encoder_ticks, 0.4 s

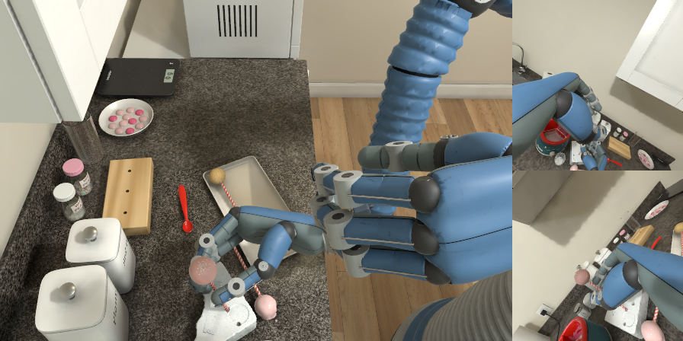R joints 105 -9 25 92 5 70 63, 835 101 141, 62 77 -15, 77 -63 -2, 22, tips 27 51 198, 37 99 199, 7 99 199, -22 100 194. L joints 148 45 51 138 43 62 -13, 653 129 482, 59 -62 -52, -77 -63 -13, 46, tips 26 -39 198, 37 -110 200, 7 -110 200, -22 -112 194. Torso joints 361. Camera 756 445 862, 1 -64 -77, -100 -1 0
3245,1940,2331,3095,2108,2845,2761,22,27,51,198,37,99,199,7,99,199,-22,100,194,3727,2562,2632,3613,2541,2748,1900,46,26,-39,198,37,-110,200,7,-110,200,-22,-112,194,361

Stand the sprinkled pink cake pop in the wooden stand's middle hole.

3244,1958,2338,3110,2092,2851,2787,16,27,55,197,37,97,199,7,97,199,-22,97,194,3727,2562,2632,3613,2541,2748,1900,45,26,-39,199,37,-111,200,7,-111,200,-22,-112,194,361
